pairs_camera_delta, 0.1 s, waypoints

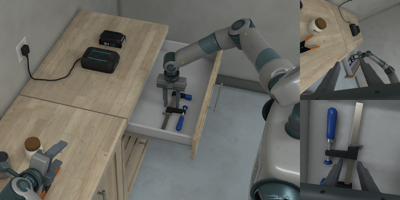R 102 22 2086, 4 71 70, -96 -17 22, 45. L -286 170 1401, 26 -30 92, 30 -88 -37, 60. Camera 2224, 2 -71 -70

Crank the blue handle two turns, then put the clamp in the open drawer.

R: position x=+1 y=-34 z=-34 rotation rx=-0.1 ry=+0.0 rz=+0.0 | L: position x=+0 y=+0 z=+0 rotation rx=+0.1 ry=+0.0 rz=+0.1
